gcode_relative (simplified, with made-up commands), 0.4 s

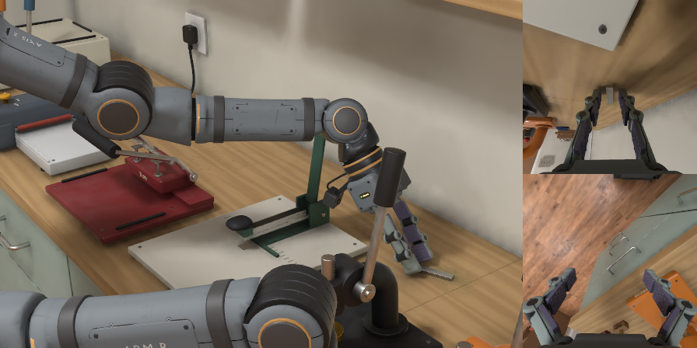R 641 -216 64, 0 0 -100, 0 100 0, 106. L 732 359 24, 50 -21 -84, 39 92 0, 30. Camera 740 -789 685, -18 89 -42, 98 19 -3

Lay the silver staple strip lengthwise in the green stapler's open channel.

T2 G91 G1 X-0.8 Y-0.6 Z0.1 A0.0 B0.0 C0.0 S8.1
